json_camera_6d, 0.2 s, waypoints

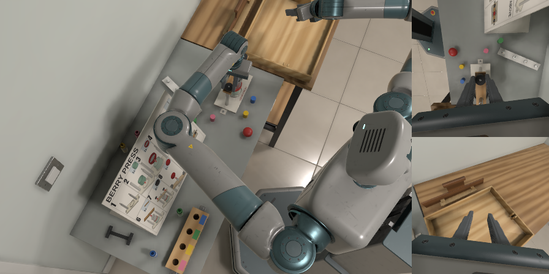R 346 -498 1540, -29 -26 92, 90 -41 16, 42. L 84 -185 1435, 0 36 93, -95 -28 11, 28. Base. Camera 1434, 0 -36 -93
{"right": {"position": [0.346, -0.498, 1.540], "rotation": [-0.335, -0.873, -0.354, 0.898, -0.410, 0.162], "gripper": 0.042}, "left": {"position": [0.084, -0.185, 1.435], "rotation": [-0.297, 0.890, -0.346, -0.955, -0.277, 0.107], "gripper": 0.028}, "base": [0.000, 0.000, 0.000]}

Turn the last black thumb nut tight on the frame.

{"right": {"position": [0.346, -0.498, 1.540], "rotation": [-0.334, -0.873, -0.354, 0.898, -0.410, 0.162], "gripper": 0.042}, "left": {"position": [0.083, -0.185, 1.435], "rotation": [-0.307, 0.889, -0.340, -0.952, -0.290, 0.101], "gripper": 0.000}, "base": [0.000, 0.000, 0.000]}
